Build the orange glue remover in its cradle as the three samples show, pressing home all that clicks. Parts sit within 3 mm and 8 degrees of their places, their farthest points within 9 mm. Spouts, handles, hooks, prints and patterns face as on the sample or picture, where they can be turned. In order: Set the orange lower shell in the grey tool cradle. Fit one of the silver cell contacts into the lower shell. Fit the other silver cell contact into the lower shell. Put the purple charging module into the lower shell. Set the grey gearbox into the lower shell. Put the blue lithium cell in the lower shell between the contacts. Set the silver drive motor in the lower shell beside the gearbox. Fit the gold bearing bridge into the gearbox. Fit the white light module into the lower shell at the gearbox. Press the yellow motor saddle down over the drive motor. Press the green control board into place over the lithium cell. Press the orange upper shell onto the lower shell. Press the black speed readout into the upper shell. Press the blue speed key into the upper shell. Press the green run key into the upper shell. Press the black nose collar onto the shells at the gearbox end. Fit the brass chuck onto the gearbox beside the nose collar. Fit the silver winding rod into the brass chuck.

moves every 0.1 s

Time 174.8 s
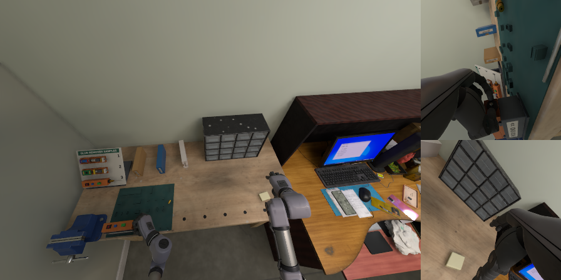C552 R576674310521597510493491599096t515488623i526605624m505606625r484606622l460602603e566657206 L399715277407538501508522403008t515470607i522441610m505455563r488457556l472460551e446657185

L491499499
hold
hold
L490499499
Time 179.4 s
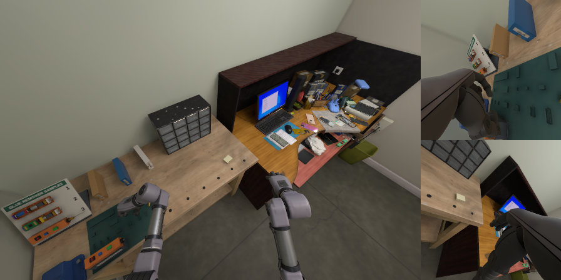C552 R577674305521597510495491599096t515488623i526605624m505606625r484606622l460602603e566657201 L396701285478586453597512477016t516475608i523432610m505456574r489460566l473462559e445653222

B468533430
B471529435
B474526442
B478522451
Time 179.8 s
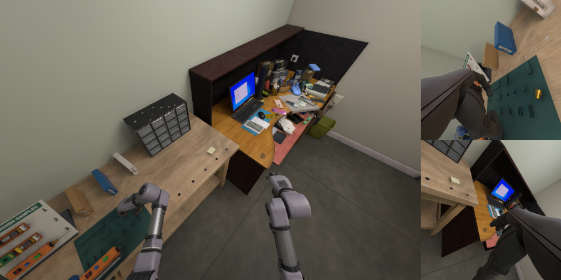C552 R579678308521597510495491599096t515488623i526605624m505606625r484606622l460602603e568661204 L398704288478586453597512477016t516475608i523432610m505456574r489460566l473462559e447656226

B482518461
B486514469
B491509480
B496504491
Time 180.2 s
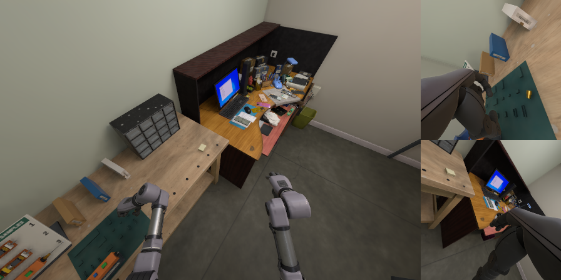C552 R577675310521597510493491599096t515488623i526605624m505606625r484606622l460602603e567658206 L396701287479586453597512479016t516475608i523432610m505456574r489460566l473462559e447653225

hold
hold
L497511503506489498500t500497500i500503500 B500500500
L493522505513476496500t500498499i500502499
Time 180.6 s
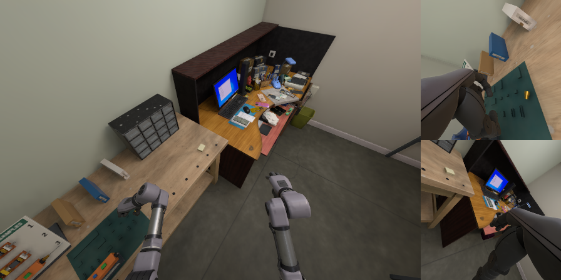C552 R577675311521597510493491599096t515488623i526605624m505606625r484606622l460602603e567658207 L396704287484588455598511486015t516475608i523433610m505456574r489460566l473462559e446653227

L490525506518467497500t501493498i500507497m500500498r500500498l500500498
L491526505522462499500t500499500i500501500m500501500r500500501l500500501
L493527504523460502500t500498500i500503500m500501500r500500499l500499500
L494527504521463504500t500493498i499507497m500500498r500500498l500499498
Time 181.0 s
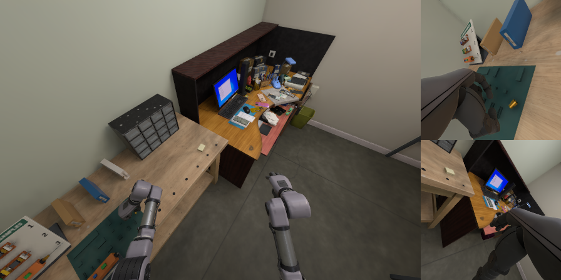C552 R577675311521597510493491599096t515488623i526605624m505606625r484606622l460602603e567658207 L393716291503598482590505543009t516471608i522437609m505457574r489460566l473462559e439649235

L496526504516471505500t499500501i500499501m500499500r500500501l500500501
L497523503511480505500r500500501l500501501
L499514502506490503500m500500502r500500502
hold
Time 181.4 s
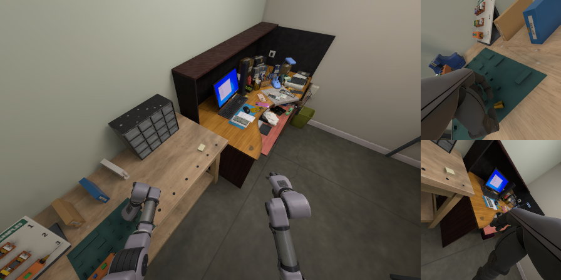C552 R577675311521597510493491599096t515488623i526605624m505606625r484606622l460602603e567658207 L391725293500600500572500569009t515470608i522436610m505456574r489460566l473463560e437646240

L500501500500500500500
hold
hold
L498505499500497500500
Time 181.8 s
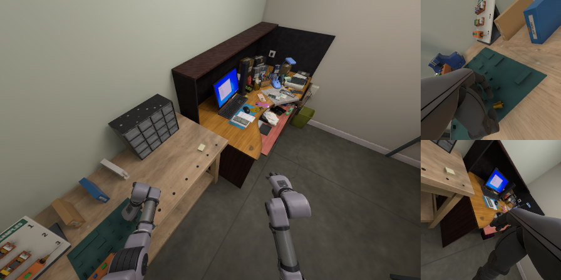C552 R577675311521597510493491599096t515488623i526605624m505606625r484606622l460602603e567658207 L391726293500600500572500570010t515471609i522436610m505457574r489460566l473463560e437646240

L497510497500495500500
L498510498
L499510499500499500500
L500506500
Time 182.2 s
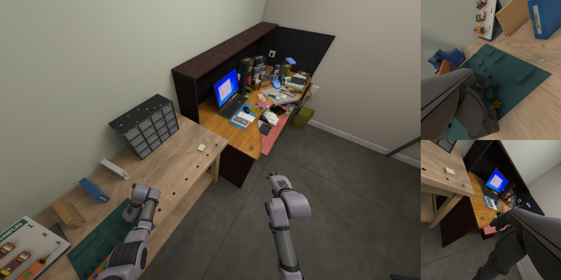C552 R577675311521597510493491599096t515488623i526605624m505606625r484606622l460602603e567658207 L390730292500600500569500573010t515471609i522436610m505457574r489460566l473463560e436643245

hold
hold
Lt501497500i500502500
Lt501494500i500505500
hold
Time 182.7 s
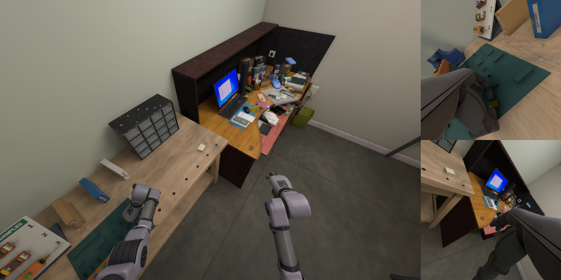C552 R577675311521597510493491599096t515488623i526605624m505606625r484606622l460602603e567658207 L390730292500600500568500573006t516468609i522438610m505457574r489460566l473463560e436643245

Li500505500
Li500505500
Lt500498500i500505500
Lt499497500i499505500
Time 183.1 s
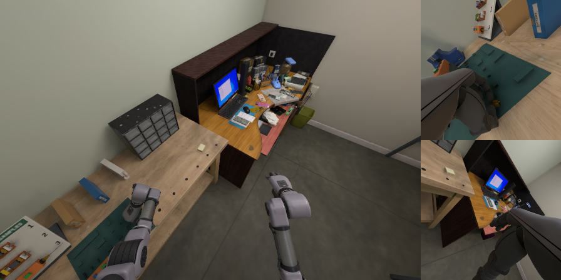C552 R577675311521597510493491599096t515488623i526605624m505606625r484606622l460602603e567658207 L390730292500600500568500573000t516465609i522444610m505457574r489460566l473463560e436643245

Lt500501499i500501499
Lt501495497i500506496m500500499r500500498l500500499
Lt502488493i499511492m500500497r500500497l500500497
Lt503484491i499515490r500500497
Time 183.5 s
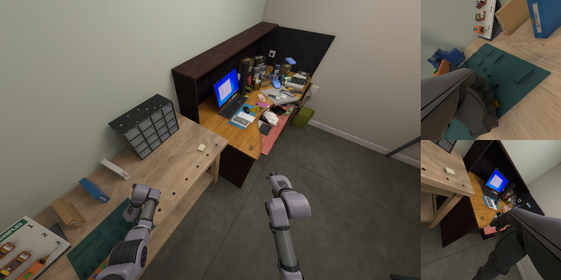C552 R577675311521597510493491599096t515488623i526605624m505606625r484606622l460602603e567658207 L390731292500600500568500573000t516465608i522445610m505457573r489460565l473463558e436643245

Lt502484492m500500497r500500497l500500497
Li499516490m500500497r500500497l500500498
Lm500500497r500500497l500500498
Lt502484491m500500497r500500497l500500498
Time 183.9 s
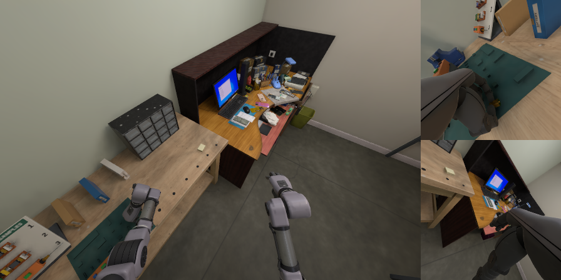C552 R577675311521597510493491599096t515488623i526605624m505606625r484606622l460602603e567658207 L390730292500600500568500573000t516464608i522445610m505456569r489460561l473463555e436643245

Lm500500497r500499497l500499498
L500497500
L500494499i499515488m500500497r500499498l500499498
L500490497500505500500
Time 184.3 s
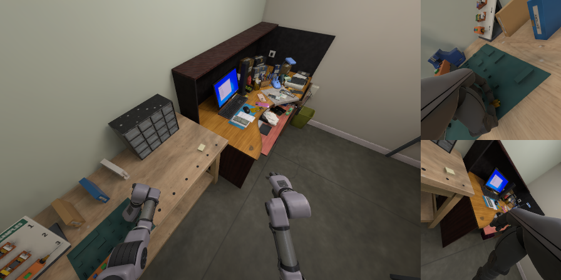C552 R577675311521597510493491599096t515488623i526605624m505606625r484606622l460602603e567658207 L390729292500600500568500573000t516464608i522446610m505456566r488459558l473462553e436644244

L501487495500512500500
L502489489500524500500m500499498r500499499l500499499
L503492485500534500500
L503494482500541500500
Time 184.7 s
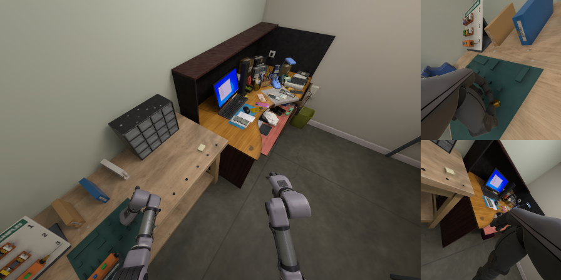C552 R577675311521597510493491599096t515488623i526605624m505606625r484606622l460602603e567658207 L391724288500600500589500546000t516464608i522446610m505456563r488458556l472461551e439653225

L503496484500544501500
L502496486500546501500
L503497486501546501500
L502497487501544501500
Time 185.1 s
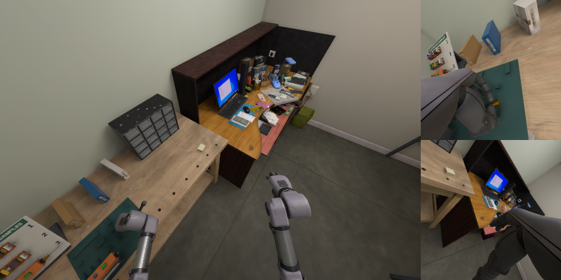C552 R577675311521597510493491599096t515488623i526605624m505606625r484606622l460602603e567658207 L392722281499600500598501481000t516464608i522446610m505455563r488458556l472461551e439658199

L502497487501545500500
L501497488501545500500
L501497488502544500500
L502498488502546499500
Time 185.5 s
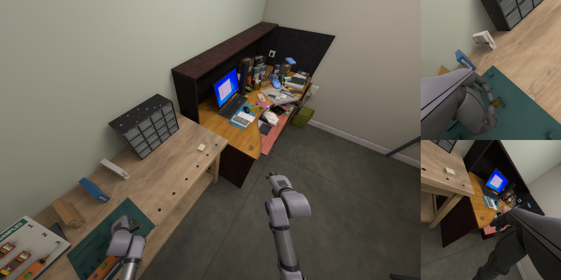C552 R577675311521597510493491599096t515488623i526605624m505606625r484606622l460602603e567658207 L393721276499600501565502424000t516464608i522446610m505455563r488458556l472461551e430655179

L501498488501546499500
L500497490501544500500
L501497489501545499500
L501497488501545499500
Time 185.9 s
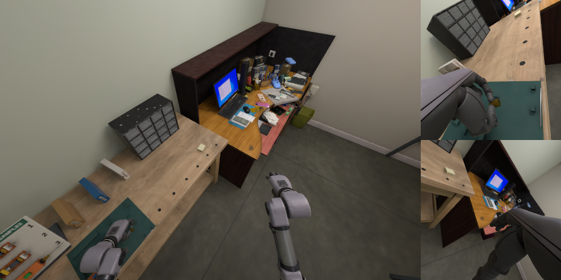C552 R577675311521597510493491599096t515488623i526605624m505606625r484606622l460602603e567658207 L394720271500600503501503400000t516464608i522446610m505455563r488458556l472461551e411646171

L500497489500544499500
L501498489500544498500
L501497489500546498500
L501495488500545498500
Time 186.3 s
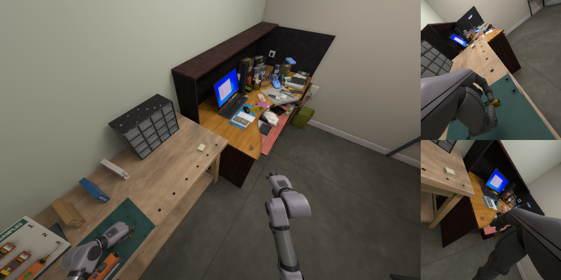C552 R577675311521597510493491599096t515488623i526605624m505606625r484606622l460602603e567658207 L395719265502600503439503421000t516464608i522446610m505455563r488458556l472461551e395637176

L501495488500545498500
L501496487500544498500
L501497486499544499500
L500497485499544499500
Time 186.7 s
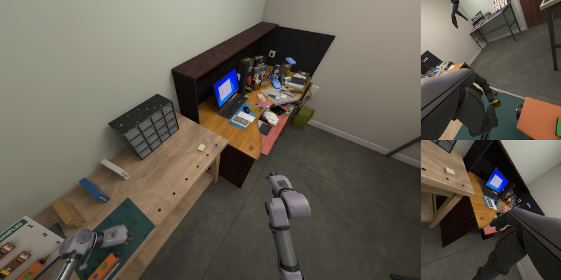C552 R577675311521597510493491599096t515488623i526605624m505606625r484606622l460602603e567658207 L396718259504600501403504477000t516464608i522446610m505455563r488458556l472461551e393638187

L499496484499541499500
L496497484498531499500
L494499486498520500500
L496499492499510500500
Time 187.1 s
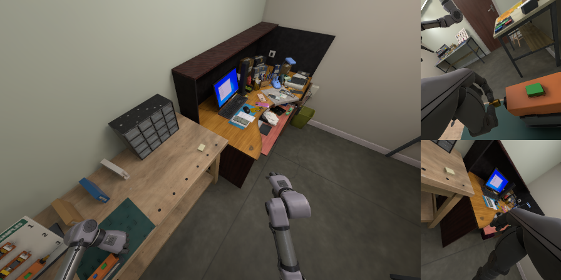C552 R577675311521597510493491599096t515488623i526605624m505606625r484606622l460602603e567658207 L394717253505600499403505524000t516464608i522446610m505455563r488458556l472461551e396641193

hold
hold
L499500501499500500500
hold
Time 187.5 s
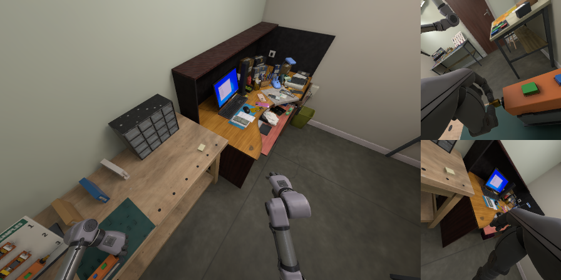C552 R577675311521597510493491599096t515488623i526605624m505606625r484606622l460602603e567658207 L394716252505600498404505527000t516464608i522446610m505455563r488458556l472461551e396641194

L500500500
hold
hold
L500500500500503500500
L500500499499508501500
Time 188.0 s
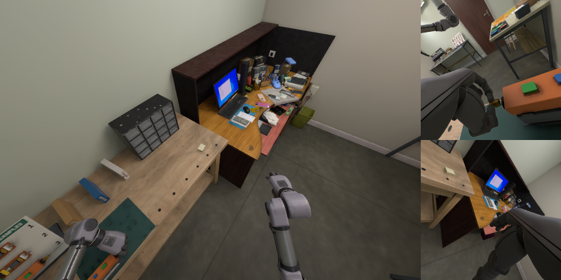C552 R577675311521597510493491599096t515488623i526605624m505606625r484606622l460602603e567658207 L394716252505600497404506529000t516464608i522446610m505455563r488458556l472461551e396642194

L501500499499511502500
L501500500498512502500
L499500499498510501500
L498500498
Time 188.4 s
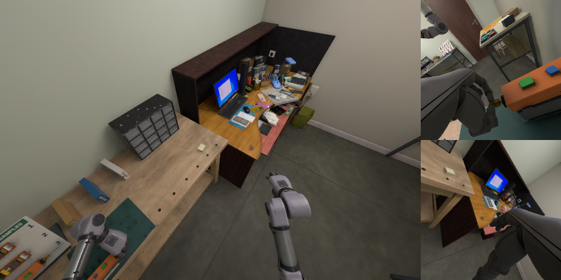C552 R577675311521597510493491599096t515488623i526605624m505606625r484606622l460602603e567658207 L394716252502600495410504544000t516464608i522446610m505455563r488458556l472461551e400645198

L497500496
L498500496
L498500497
L498500498
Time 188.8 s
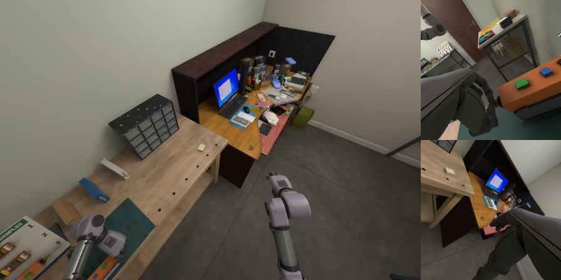C552 R577675311521597510493491599096t515488623i526605624m505606625r484606622l460602603e567658207 L393716250502600494411504545000t516465608i522446610m505455563r488458556l472461551e400644197

L499500498
hold
hold
Lt501492496i499509494
L500500500t501500500i500501500
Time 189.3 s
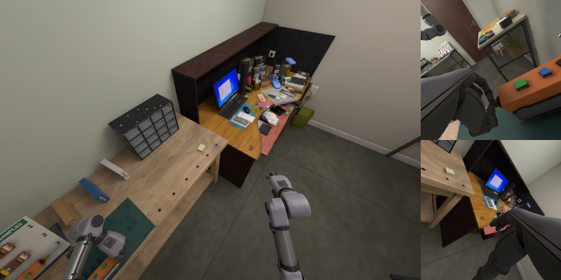C552 R577675311521597510493491599096t515488623i526605624m505606625r484606622l460602603e567658207 L393716250502600494411504545000t516465608i521446610m505455563r488458556l472461551e399644197

Lt500501500i500499500
Lt500501500
Lt500501500i500498500
L501499500t500501500i500498500
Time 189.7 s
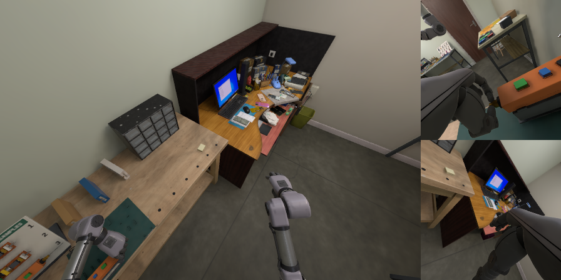C552 R577675311521597510493491599096t515488623i526605624m505606625r484606622l460602603e567658207 L393716250502600494411504545002t516466609i522444610m505455563r488458556l472461551e399644197

L505494504501499500500t500505500i501494500m500500501
L512491510501498501500t500506500i501494500m500501505r500501505l500501504
L524500519501493501500m500500506l501502505
L536513529502488501500t500501500m500500506r500501505l501502505
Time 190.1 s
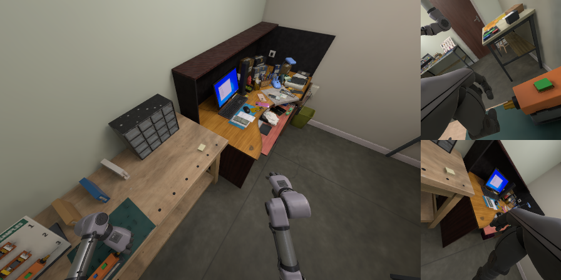C552 R577675311521597510493491599096t515488623i526605624m505606625r484606622l460602603e567658207 L401716256501600496407503537010t516472609i522438610m505456568r488459561l473462555e402646198

L541520533503486501500t500498500m500500506r500501505l500501504
L539522531503487501500m500501505r500501504l500500503
L529521524502491501500r500501503
L520519516502494500500
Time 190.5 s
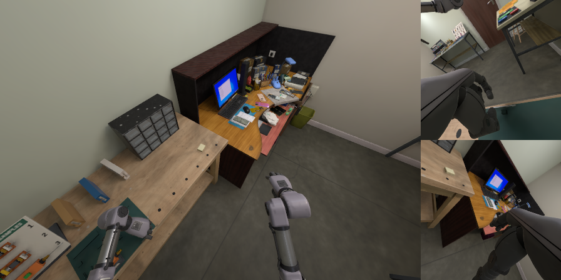C552 R577675311521597510493491599096t515488623i526605624m505606625r484606622l460602603e567658207 L415725268501600499402501522008t516470609i522438610m505457574r489460565l473463559e416652205

L509511507m500500501r500500501l500500501
L502503501
hold
hold
hold
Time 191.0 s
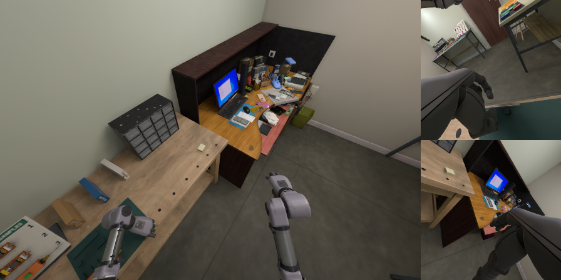C552 R577675311521597510493491599096t515488623i526605624m505606625r484606622l460602603e567658207 L417727269501600500402501520007t516470609i522438610m505457574r489460566l473463560e419653207

hold
L499500500
hold
L499500500
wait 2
L500506500500498501500
